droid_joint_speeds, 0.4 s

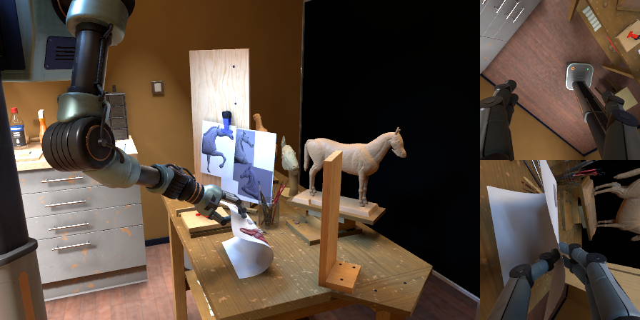R joints -34 10 101 -56 -37 90, 345 -410 926, 65 -52 -55, 38 -41 83, 0, tips 0 -7 146, 12 4 147, -12 4 147. L joints 14 125 138 -55 75 -51, 313 327 1377, 0 0 -100, 0 -100 0, 126, tips 0 75 145, 12 -74 147, -12 -74 147. Torso joints 939. Camera -561 -846 1353, 87 42 -25, 43 -90 -1

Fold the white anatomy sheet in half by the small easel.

[0.41, -0.33, -0.93, -1.40, -0.14, 1.15, 1.00, 0.000, 0.000, 0.000, 0.000, 0.000, 0.000, 0.000, 0.000, 0.000, 0.00, 0.00, 0.00, 0.00, 0.00, 0.00, 0.00, 0.000, 0.000, 0.000, 0.000, 0.000, 0.000, 0.000, 0.000, 0.000, 0.000]
